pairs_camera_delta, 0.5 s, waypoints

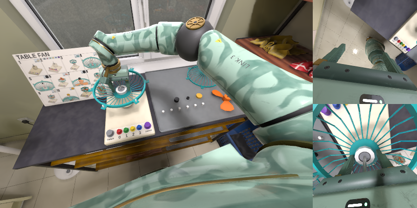R -178 -76 527, -1 57 82, -99 11 -8, 66. L -468 87 147, 1 58 82, 82 -47 33, 110. Base. Head -18 55. Camera 557, 0 -58 -82

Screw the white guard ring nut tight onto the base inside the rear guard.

R: position x=+0 y=+1 z=+1 rotation rx=+0.0 ry=+0.3 rz=+0.2 grip=-21 | L: position x=+0 y=+0 z=+0 | base forward=+0 left=+0 turn_left=+0.0
